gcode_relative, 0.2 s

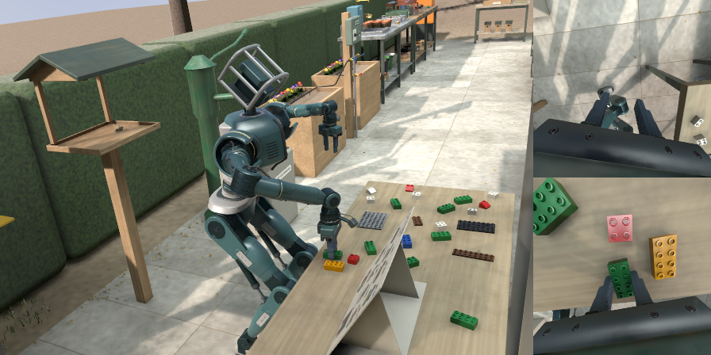R 427 -318 21, 1 0 -100, 1 -100 0, 31. L 232 426 133, -1 0 -100, 91 -42 -1, 45. Base. Camera 835 -1719 917, -38 85 -38, 92 37 -10

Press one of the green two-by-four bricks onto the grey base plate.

T1 G91 G1 X0.1 Y-0.1 Z14.0 A0.0 B0.0 C0.0 S0.5
